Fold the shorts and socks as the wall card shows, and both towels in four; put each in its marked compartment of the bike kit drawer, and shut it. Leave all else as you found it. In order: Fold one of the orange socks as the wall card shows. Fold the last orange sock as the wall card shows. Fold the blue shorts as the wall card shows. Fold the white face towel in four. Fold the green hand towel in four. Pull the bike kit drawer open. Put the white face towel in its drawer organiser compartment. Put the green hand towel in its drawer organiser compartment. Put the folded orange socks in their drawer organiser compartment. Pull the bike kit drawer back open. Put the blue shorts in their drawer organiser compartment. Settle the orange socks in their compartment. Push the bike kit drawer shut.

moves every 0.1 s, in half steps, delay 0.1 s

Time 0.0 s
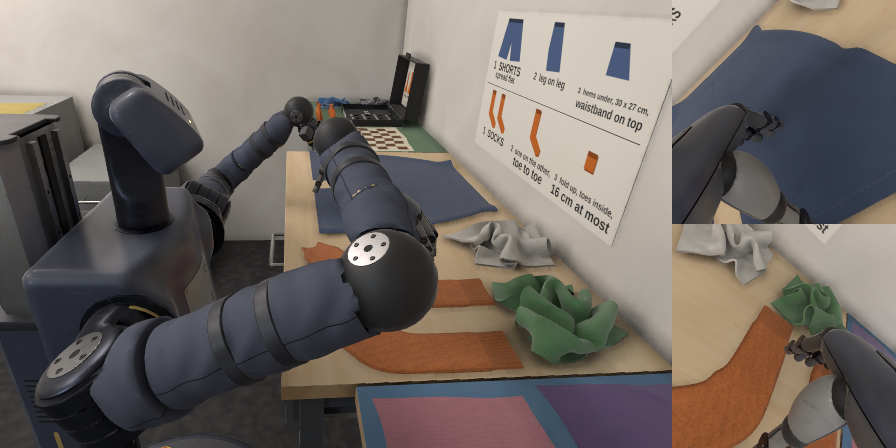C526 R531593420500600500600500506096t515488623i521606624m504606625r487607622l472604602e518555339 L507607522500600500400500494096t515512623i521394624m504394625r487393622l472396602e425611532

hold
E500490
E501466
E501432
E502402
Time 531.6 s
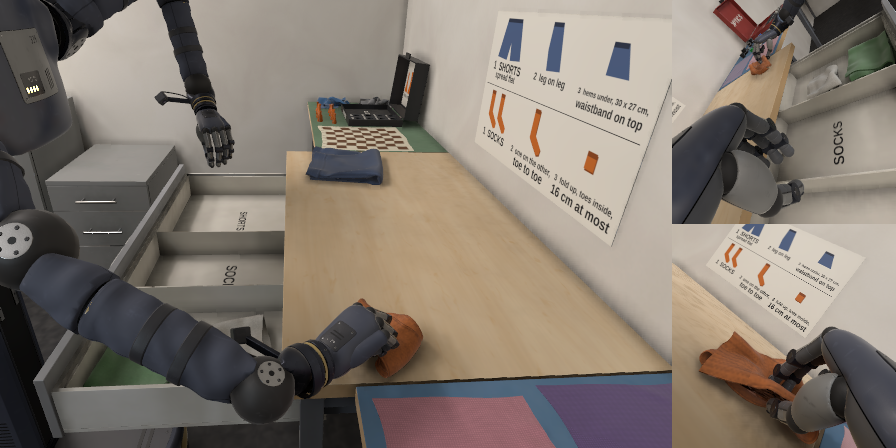C526 R523612383552570549551428548009t515532625i525557627m507556627r490540566l479539560e418565362 L425592525512597477454526585025t515474625i521433626m504433626r487433622l473430609e386480576

Rt503530488i496483493m498485491r500500497l501500497
Rt504532486i496482492m499484491r500500497
Rm499485492r500500497l501501497
Rr500500497
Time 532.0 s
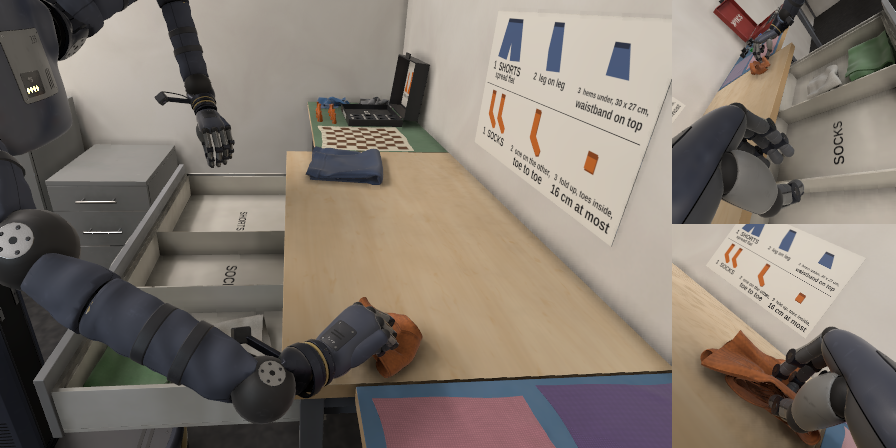C526 R523612383552570549551428548002t515537624i527555626m502553624r490540563l479539557e419565362 L425592525512597477454526585025t515474625i521433626m504433626r487433622l473430609e386480576

Ri493484493m503489494r500500497l500500498
Rr500500497l500500498
Rl500500498
Rr500501497l500501498
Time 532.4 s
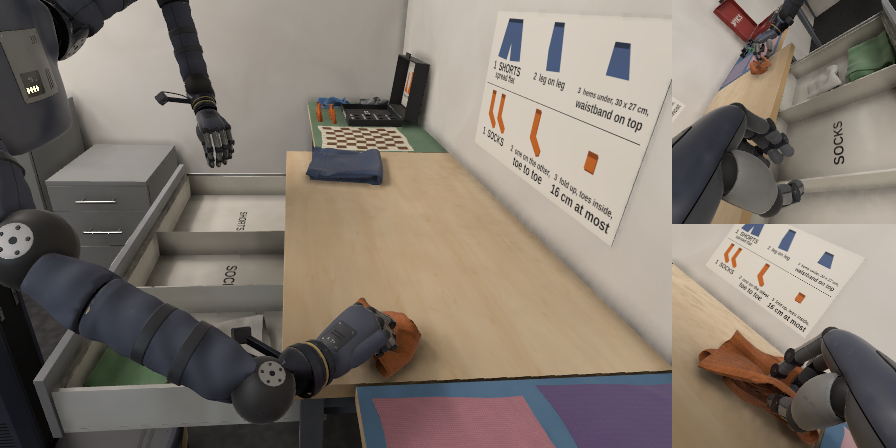C526 R523612383552570549551428548001t516537624i528555626m502551623r490540560l479540554e419565362 L425592525512597477454526585025t515474625i521433626m504433626r487433622l473430609e386480576

Rl500501498
hold
Rr499501499l500501499
Rl500501499
Rr500501499
Rr500501499
hold
Rr500501499
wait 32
R498502502
R498498502500498500500
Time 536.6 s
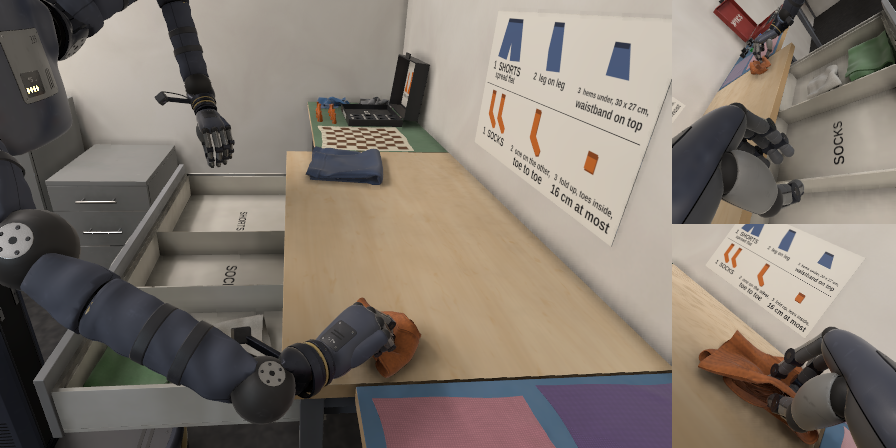C526 R523612383552570549551428548001t516537624i528555626m502551623r490543556l478542551e418565362 L425592525512597477454526585025t515474625i521433626m504433626r487433622l473430609e386480576

R498492500502498498500
R500486500503500496500
R500482500503500496500e488510498
R498480500505500497500e490512500
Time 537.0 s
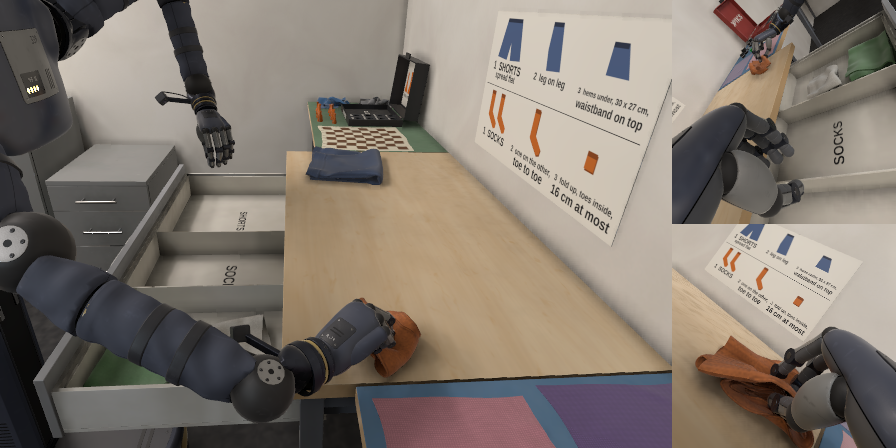C526 R523610383553568550549427547000t516538624i528555626m502551623r490543556l478542551e417565361 L425592525512597477454526585025t515474625i521433626m504433626r487433622l473430609e386480576

R500480500505500497500e492508498
R500484498503500496500e495504497
R500488498e496502497
R500492500
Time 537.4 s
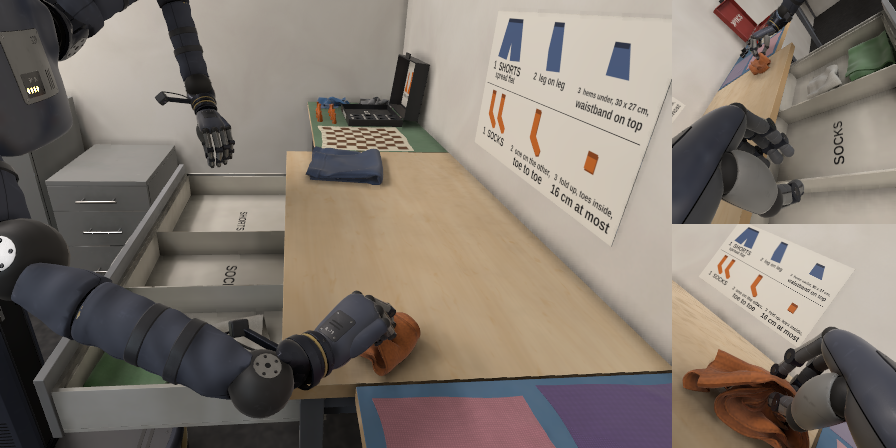C526 R523606383555566552548425545000t517538624i528555626m502550623r490543556l478542551e415567360 L425592525512597477454526585025t515474625i521433626m504433626r487433622l473430609e386480576

R500494500500500498500
hold
hold
hold
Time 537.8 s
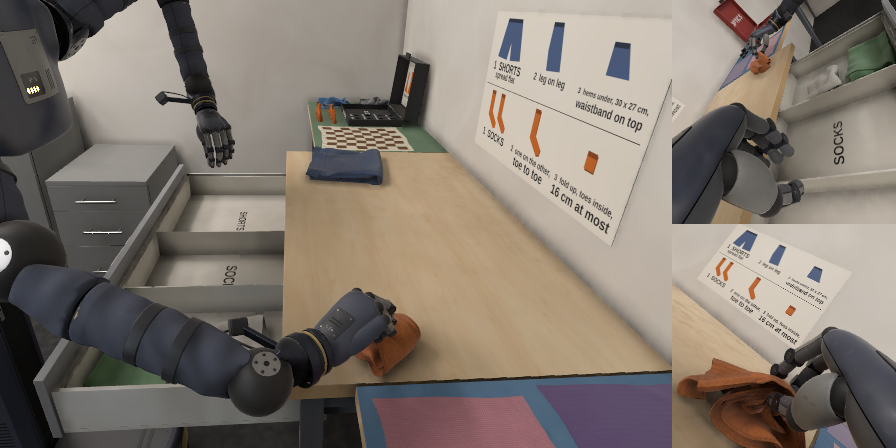C526 R523605383555565552547424545000t517538624i528555626m502550623r490543556l478542551e415568360 L425592525512597477454526585025t515474625i521433626m504433626r487433622l473430609e386480576

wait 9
R498492500502500498500
R496484499505500497500
R494478499506502493500
R494472501508504491500
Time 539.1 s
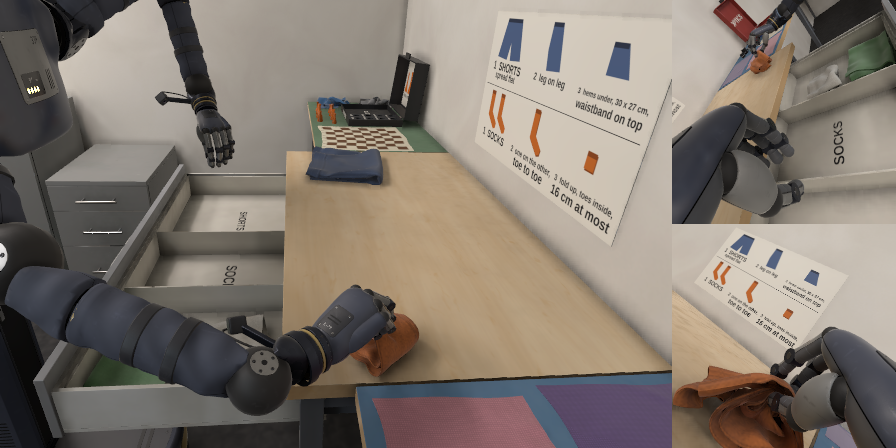C526 R522603383556563554546422543000t517538624i528555626m502550623r490543556l478542551e414568360 L425592525512597477454526585025t515474625i521433626m504433626r487433622l473430609e386480576

R494470501508504491500
R491472502508502491500
R489474502508502491500
R489474502508504491500e475522503
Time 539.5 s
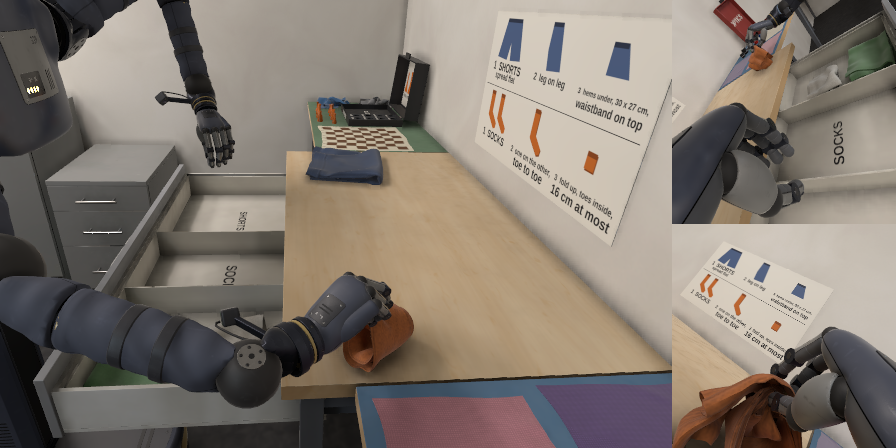C526 R521596384562556556541417537000t517539624i528555626m502550623r490543556l478542551e409571358 L425592525512597477454526585025t515474625i521433626m504433626r487433622l473430609e386480576

R487476505506506493500e471526504
R486478509506508493500e467522499
R483478513506508493500e465522499
R481480514506508493500e464526507
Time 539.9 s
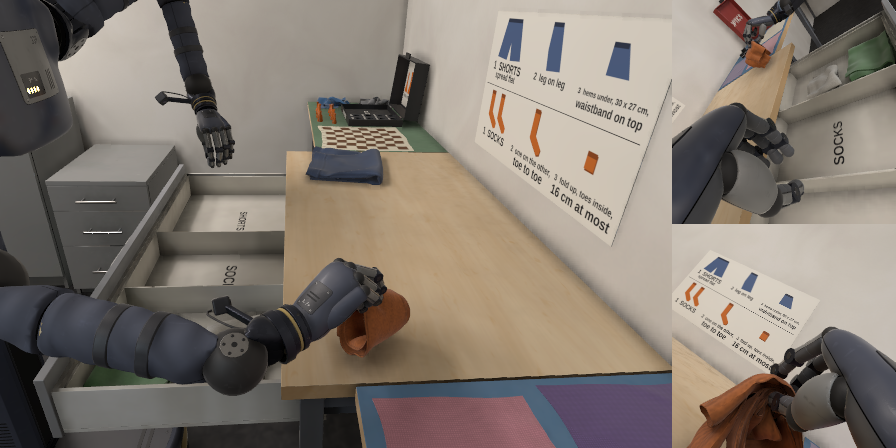C526 R518591385567550554539413532000t517539624i528555626m502550623r490543556l478542551e403575358 L425592525512597477454526585025t515474625i521433626m504433626r487433622l473430609e386480576

R480482518506508493500e464530515
R478482518506508493500e466528517
R478484518506506493500
R480488516505506495500
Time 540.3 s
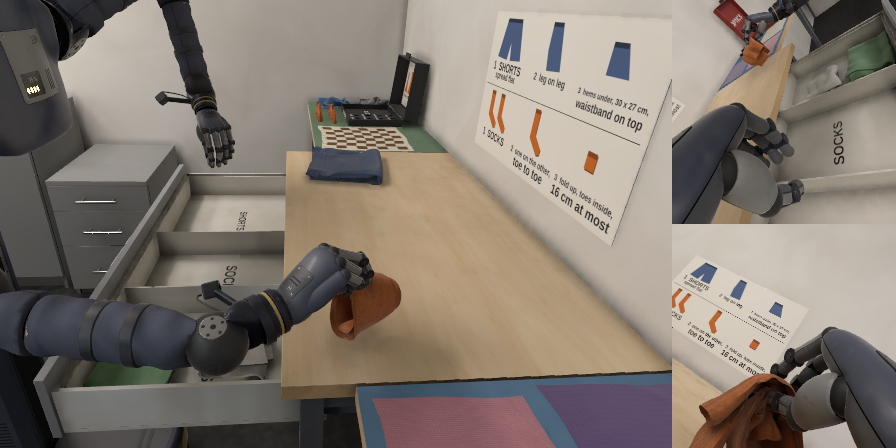C526 R514587388573545552536410526000t517539624i528555626m502550623r490543556l478542551e395581360 L425592525512597477454526585025t515474625i521433626m504433626r487433622l473430609e386480576

R485492515505506497500
R489494512503504496500
hold
R498498502
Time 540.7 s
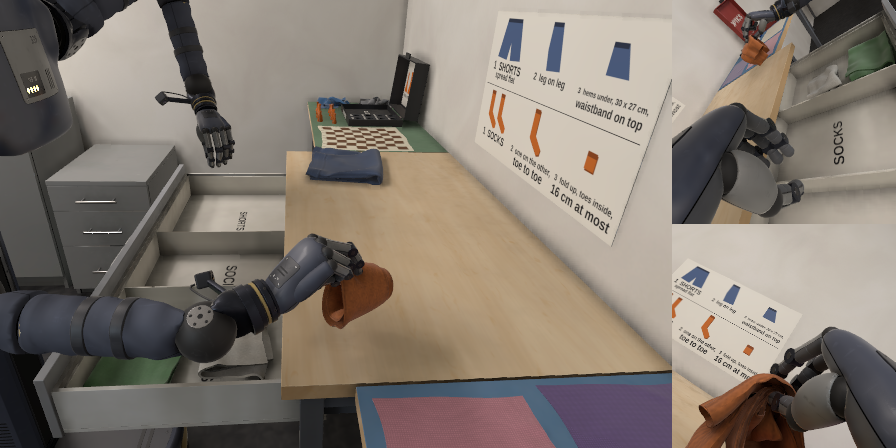C526 R511585391576541550535409523000t517539623i528555626m502550623r490543556l478542551e390585362 L425592525512597477454526585025t515474625i521433626m504433626r487433622l473430609e386480576

hold
hold
hold
hold
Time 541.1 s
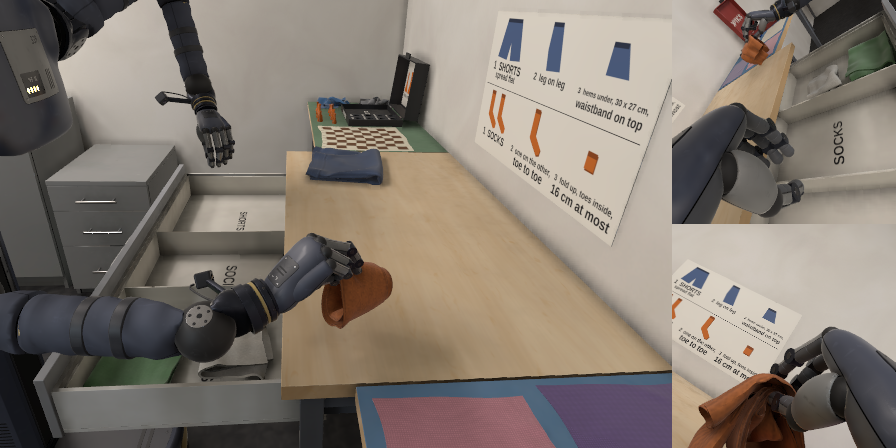C526 R511585391576541550534409523000t517539623i528555626m502550623r490543556l478542551e390585362 L425592525512597477454526585025t515474625i521433626m504433626r487433622l473430609e386480576

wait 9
R496500511
R489500524500498502500
R482500537498496502500
R478498547498496502500
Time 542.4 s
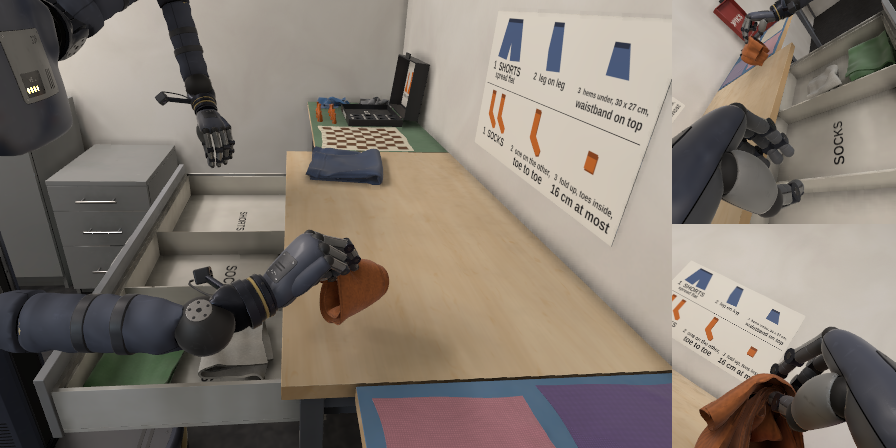C526 R510585395575542551535409523000t517539623i528555626m502550623r490543556l478542551e389586363 L425592525512597477454526585025t515474625i521433626m504433626r487433622l473430609e386480576

R475500552497496504500
R475498550497494504500e483502492
R474500548e486502491
R474500548500496502500e485502495
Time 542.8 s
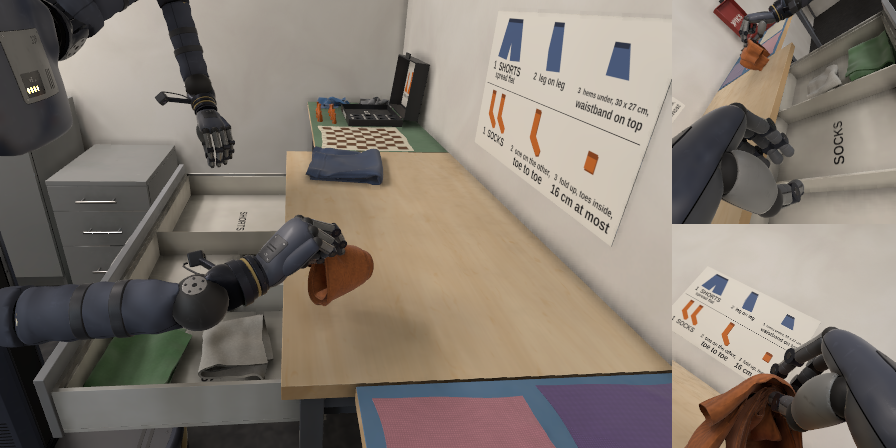C526 R504585406572545553536411527000t517539623i528555626m502550623r490543556l478542551e385587362 L425592525512597477454526585025t515474625i521433626m504433626r487433622l473430609e386480576

R473500550500494502500
R473498550498494502500
R473498550497494504500
R474498548
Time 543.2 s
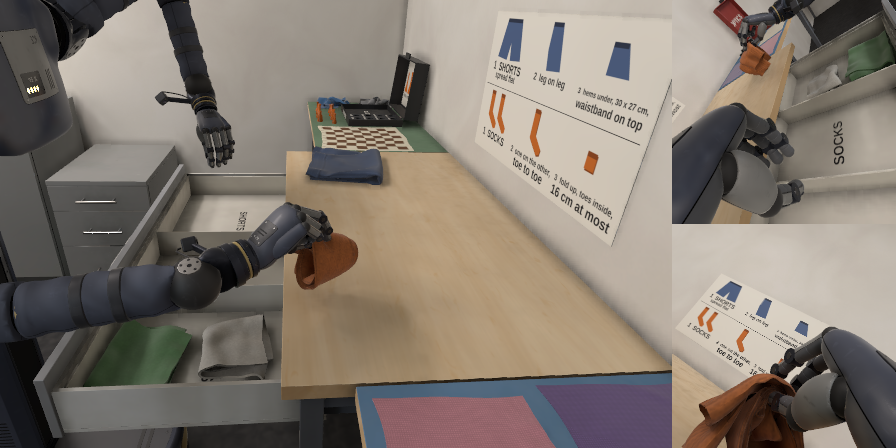C526 R498585417570547555536411529000t517539623i528555626m502550623r490543556l478542551e382587362 L425592525512597477454526585025t515474625i521433626m504433626r487433622l473430609e386480576

R472500547500496502500
R472500547498494502500
R472498547497494504500
R472498547497496504500
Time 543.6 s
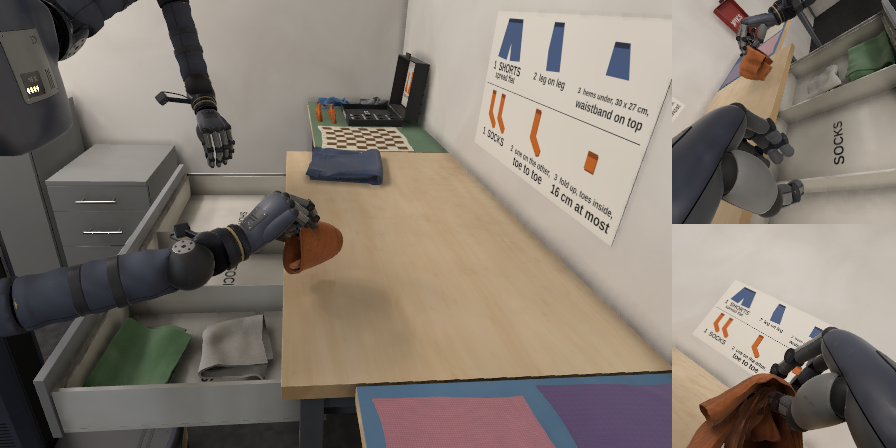C526 R492585427567549556537413532000t517539624i528555626m502550623r490543556l478542551e380587361 L425592525512597477454526585025t515474625i521433626m504433626r487433622l473430609e386480576

R470498547500496502500
R470500547500496502500
R468500548498496502500
R468502548498496502500
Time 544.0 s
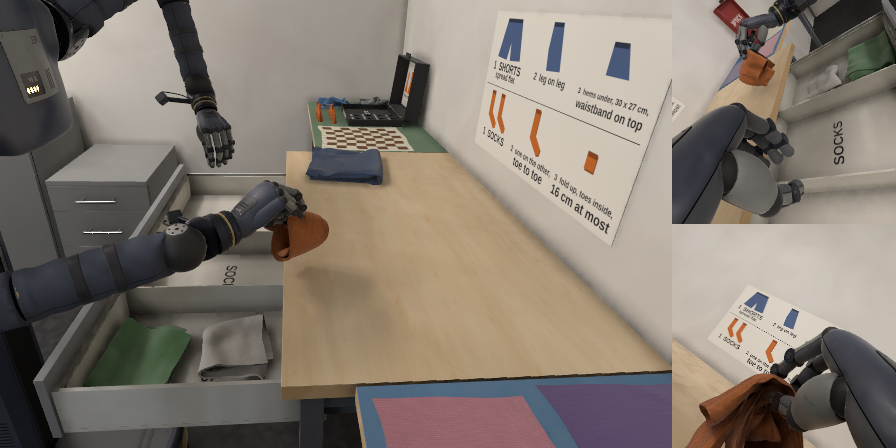C526 R486585438564551557538414534000t517539624i528555626m502550623r490543556l478542551e380587359 L425592525512597477454526585025t515474625i521433626m504433626r487433622l473430609e386480576

R465502550498496502500
R463502552498496502500
R463504552
R463506550499498504500e513494497
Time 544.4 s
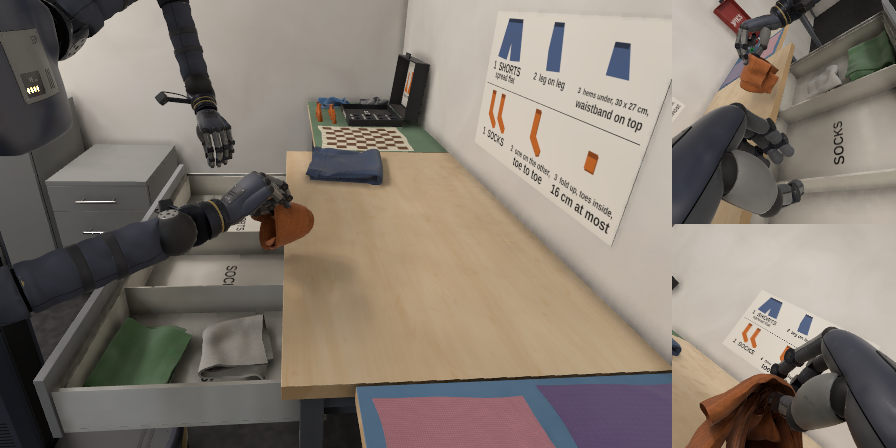C526 R478585449562553558538415536000t517539624i528555626m502550623r490543556l478542551e382585357 L425592525512597477454526585025t515474625i521433626m504433626r487433622l473430609e386480576

R461506551499496504500
R461508549498496502500
R464508548498496502500
R464510546
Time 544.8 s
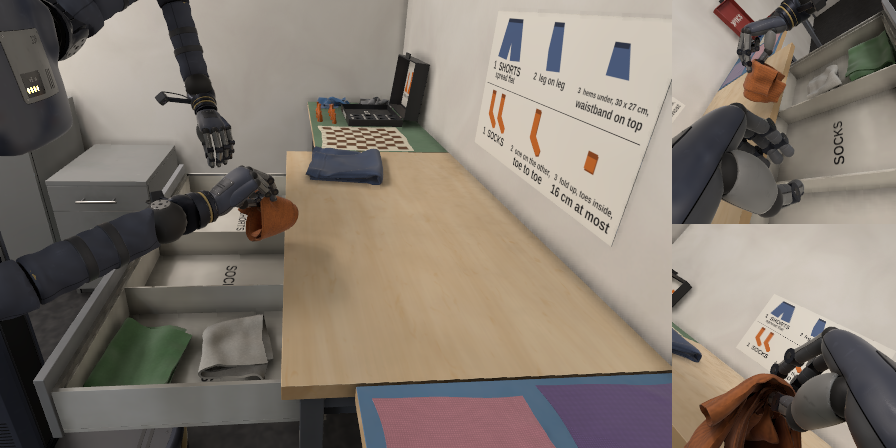C526 R470587460560554559539416538000t517539624i528555626m502550623r490543556l478542551e384584358 L425592525512597477454526585025t515474625i521433626m504433626r487433622l473430609e386480576

R465510542498496502500
R467510540497496504500
R472512537
R475514534498496502500
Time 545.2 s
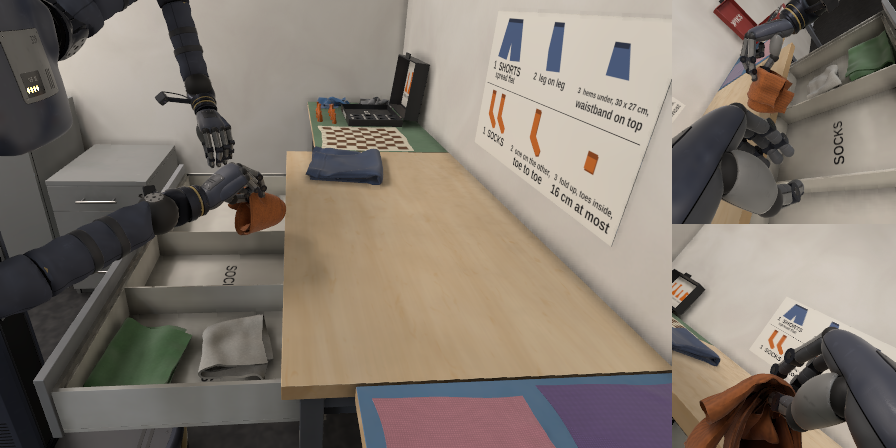C526 R462589469557557559540418540000t517539624i528555626m502550623r490543556l478542551e387585360 L425592525512597477454526585025t515474625i521433626m504433626r487433622l473430609e386480576

R478514528498496502500e497510516
R481516525497498504500
R481524523
R484532519497500504500
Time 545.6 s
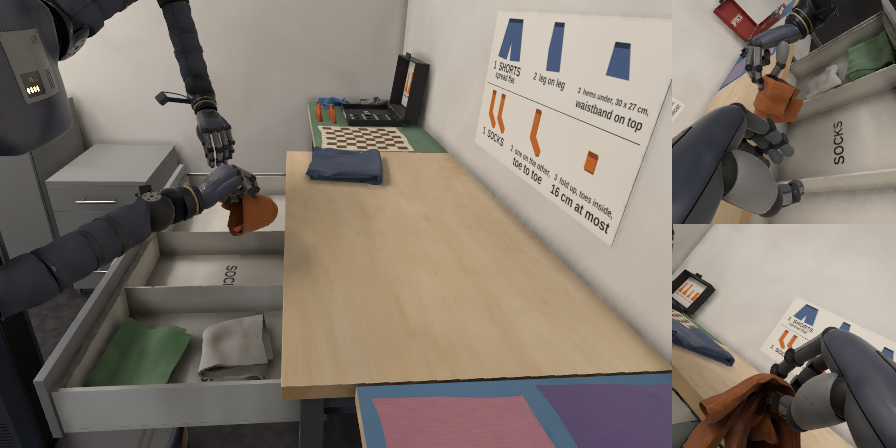C526 R458593476556559559540419543000t517539624i528555626m502550623r490543556l478542551e387587364 L425592525512597477454526585025t515474625i521433626m504433626r487433622l473430609e386480576

R486542518495500503500
R486548518495500503500
R487554516497500504500
R489558514497500504500e451526539
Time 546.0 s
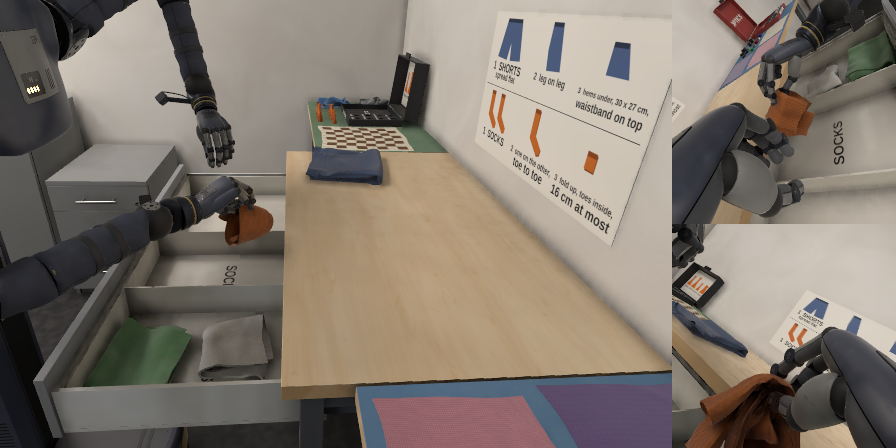C526 R454605480554562557543421545000t517539624i528555626m502550623r490543556l478542551e381591370 L425592525512597477454526585025t515474625i521433626m504433626r487433622l473430609e386480576

R491558512497500504500e446526544
R492554509497500504500e443522547
R495542505
R498532502498500502500
